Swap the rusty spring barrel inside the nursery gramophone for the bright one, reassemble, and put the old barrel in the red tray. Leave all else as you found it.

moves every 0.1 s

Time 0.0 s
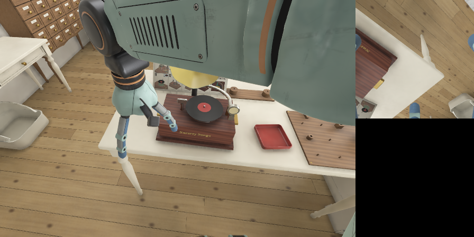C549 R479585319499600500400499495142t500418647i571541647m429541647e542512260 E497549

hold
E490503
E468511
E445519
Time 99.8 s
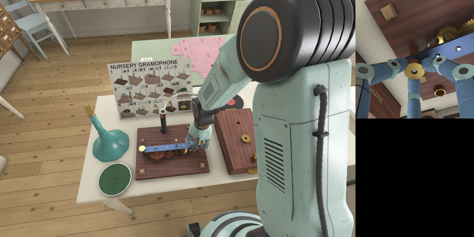C554 R525666341500600500424500565021t500481646i516510645m484508645e538527303 E492554

R499499499500441500500
R500499499499441500500
R500499499499440500500
R500499499500441501500
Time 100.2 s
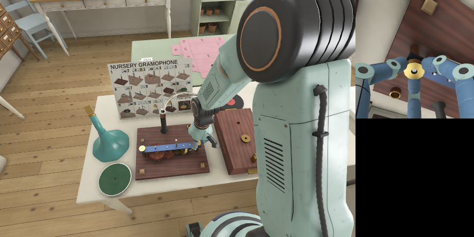C554 R525666341500600500402500482021t500481646i516510645m484508645e538527303 E492554

R500499499500441501500
R500499499500441500500
R499499499500441500500
R499499499500441500500
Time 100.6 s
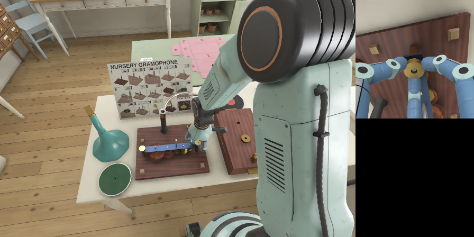C554 R525666340500600500451500413021t500480646i517509646m485508645e538526303 E492554

R500499500500442500500
R500499500500445500500
R500499500500466500500
R500499500500488500500
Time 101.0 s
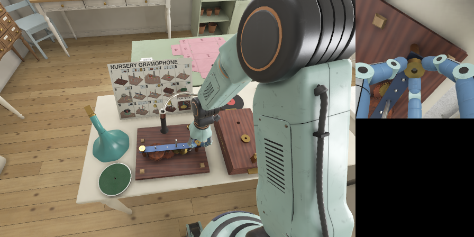C554 R525666340500600500512500401021t500480646i517509646m485508645e538526303 E492554

Rt500512494i486490491m514492492
Rt500510496i489491494m511494494
hold
Ri488491493
Rt500510495
hold
R500499500
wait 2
Rt500505498i494496497m506497497
R500499500500502500500t500501500i499500500m501500500
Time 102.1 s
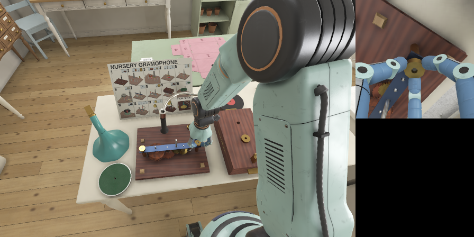C554 R525666340500600500513500401022t500480646i518509646m485509645e538526303 E492554

R500499500500504500500t500498500i502501500m498501500
R500499500500509500500t500496500i503502500m497502500
R500499500500529500500
R500500500500549500500t500498500i502501500m498501500
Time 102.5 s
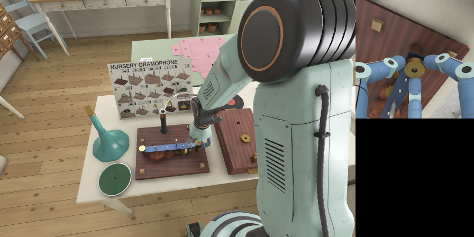C554 R525666341500600500491500400029t500476646i520511646m482511646e538526303 E492554

R500500500500558500500t500499500i502501500m496502500
R500500500500560500500t500499500i501501500
R500500500500560500500m497502501
R500500500500559500500t500499500i501501500m498501501
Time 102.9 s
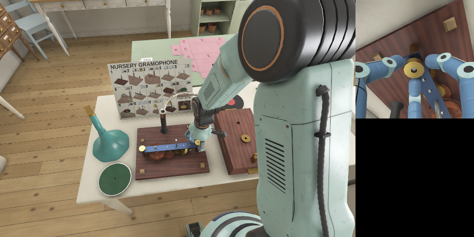C554 R525666341500600500417500444033t500475646i522512646m479512646e538526303 E492554

R500500500500559500500
R500500500500559500500
R500500500500559500500
R500500500500559500500
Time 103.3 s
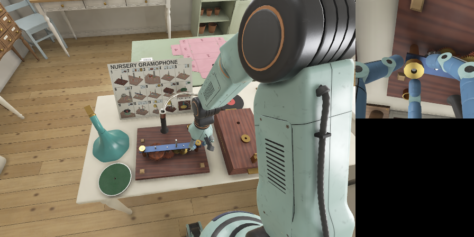C554 R525666341500600500404499529035t500475646i523513646m478513646e538526302 E492554

R500500500499559500500
R500500500499560500500
R500500500500559500500
R500500500500560500500
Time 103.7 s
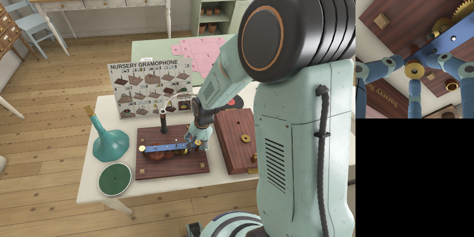C554 R525666341500600500463500593035t500475646i523513646m478513646e538526303 E492554

R500500500500559500500
R500500500500559499500
R500500500500560499500
R500500500500559500500
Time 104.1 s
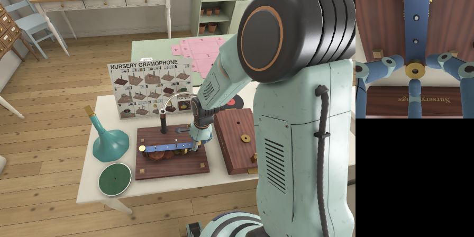C554 R525666341500600500549500587035t500475646i523513646m478513646e538526303 E492554

R500500500500560500500
R500500500500560500500
R500500500500559500500
R500500500500556500500
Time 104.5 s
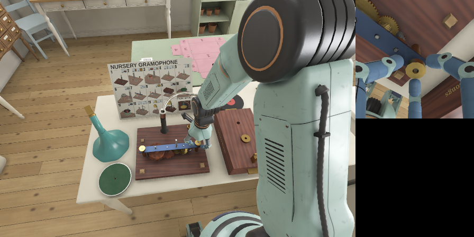C554 R525666341500600500599501516035t500475646i523513646m478513646e538526303 E492554

R500500500500535500500
R500500500500512500500
hold
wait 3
R500501500
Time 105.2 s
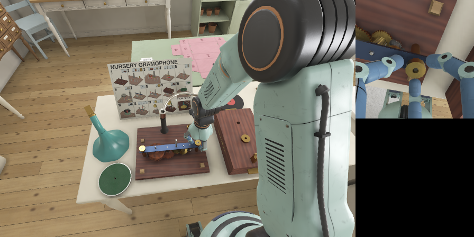C554 R525666341499600500599501485035t500475646i523513646m478513646e538526303 E492554

hold
hold
hold
Rt500504500i496498500m504498500
R500500500500499499500
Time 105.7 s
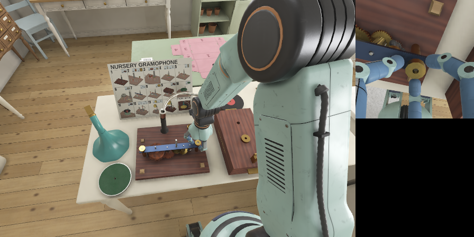C554 R525666341500600500599500485032t500476646i521512646m479512647e538526303 E492554

R500500500500498499500m504497500
R500500500500497500500t500504500i496498500m504497500
R500500500500495500500i496498500m503498500
R500500500500490500500t500501500i498499499m503499499
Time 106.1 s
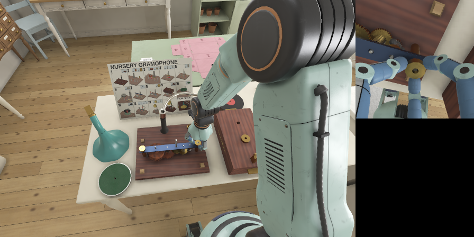C554 R525666341500600500600500492025t500480646i518511647m482510647e538526303 E492554

R499500500500472501500t500505497i491495495m509495495
R500500500500453501500t500511494i484490490m517491490
R500500500500443500500t500512494i482488489m519490489
R499499500500441500500t500513494i481487489m520489488
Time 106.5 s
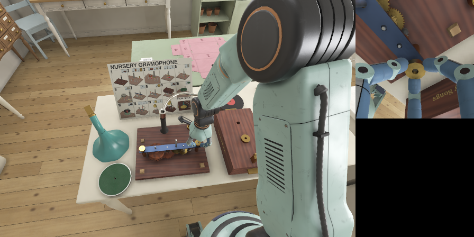C554 R525666340500600500587500549021t500482645i516511645m484509646e538526303 E492554

R499498500500441500500i482487489
R499498500500441501500
R499498499500442501500
R499498499500441500500m520490488
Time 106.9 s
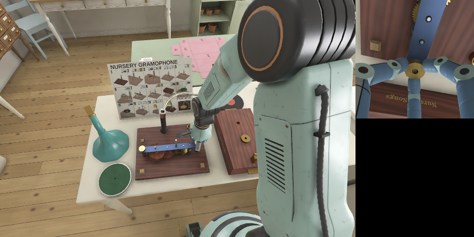C554 R525666340500600500506500600021t500482645i515512645m484508646e538526303 E492554

R499498499500441500500
R499498499500441500500i484486490
R499498499500441500500
R499498499500442500500
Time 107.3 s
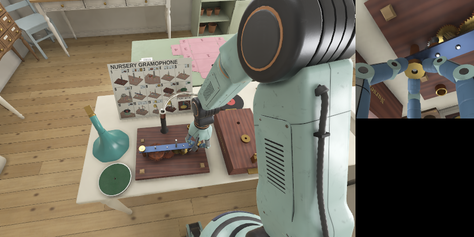C554 R525666341500600500426500567021t500482645i516510645m484508645e538526303 E492554

R499498499500441500500
R499499499499441500500
R499499499499442500500
R500499499500441500500t500514493m519491490
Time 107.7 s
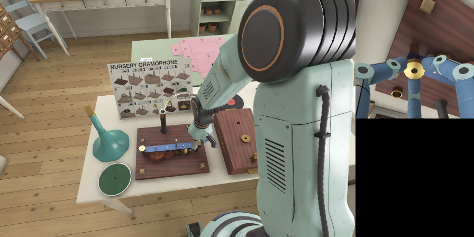C554 R525665341500600500400500497021t500481645i516509645m485508645e538526302 E492554

R500499499500441500500
R500499499500441500500
R500499499500440500500
R500499499500441500500
